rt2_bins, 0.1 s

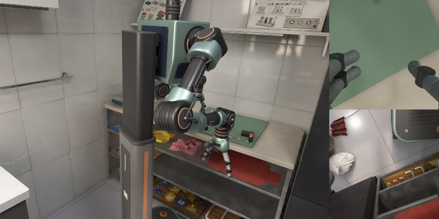R 154 -276 867, 0 0 -100, 0 100 0, 126, tips 0 -75 146, 12 74 147, -12 74 147. L 489 288 876, 0 0 -100, -97 23 0, 62, tips 0 40 146, 12 -39 147, -12 -39 147. Base. Camera -535 -894 1446, 51 79 -34, 85 -52 5

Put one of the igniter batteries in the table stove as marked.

0 128 128 128 128 128 128 0 128 128 128 128 128 128 128 128 128 128 127 128 128 128 128 130 128 128 128 128 128 128 128 128 128 129 107 121
